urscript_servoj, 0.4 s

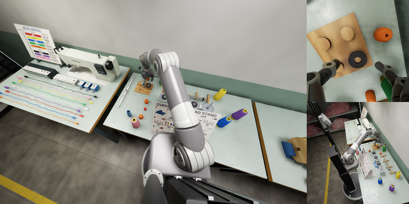R joints -22 60 3 66 -22 62 47, 701 274 778, 2 -2 -100, 79 -61 3, 89, tips 0 -57 176, 30 125 157, 0 55 178, -30 122 159. Torso joints 714. Base. Camera 8 163 1568, 51 4 -86, 9 -100 0
servoj([-0.3903, 1.0538, 0.0458, 1.1551, -0.3793, 1.0874, 0.8278])
rq_move(106)
set_thumb([0.000, -0.057, 0.176])
set_index([0.030, 0.125, 0.157])
set_middle([0.000, 0.055, 0.178])
set_ring([-0.030, 0.122, 0.159])
set_torso([0.714])
set_base([0.000, 0.000, 0.0000])

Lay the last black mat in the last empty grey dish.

servoj([-0.3883, 1.0560, 0.0463, 1.1600, -0.3749, 1.0730, 0.8316])
rq_move(115)
set_thumb([0.000, -0.053, 0.176])
set_middle([0.000, 0.051, 0.178])
set_ring([-0.030, 0.125, 0.157])
set_base([0.000, 0.000, 0.0001])
